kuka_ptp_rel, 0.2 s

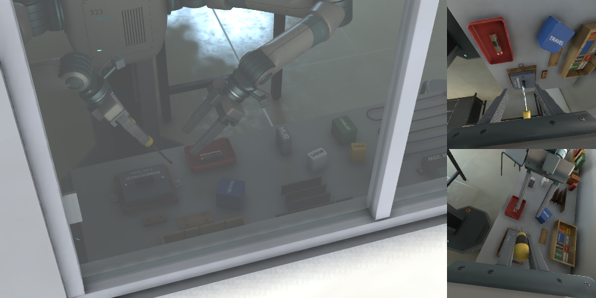R joints 101 36 -83 109 -70 72 -29, 557 -29 203, 2 48 -88, 97 19 12, 29. L joints 101 51 -97 113 120 -53 -36, 554 100 148, 0 -67 -75, 100 0 0, 70. Torso joints 597. Base. Camera 1875 -185 1446, -68 19 -70, 28 96 -1

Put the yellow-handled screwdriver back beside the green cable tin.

R: PTP_REL {A1 -4.10, A2 2.74, A3 4.05, A4 1.44, A5 -0.27, A6 -1.51, A7 -22.77}
R: GRIP(0.0)
L: PTP_REL {A1 2.08, A2 -3.60, A3 0.41, A4 -0.54, A5 0.09, A6 0.52, A7 3.83}
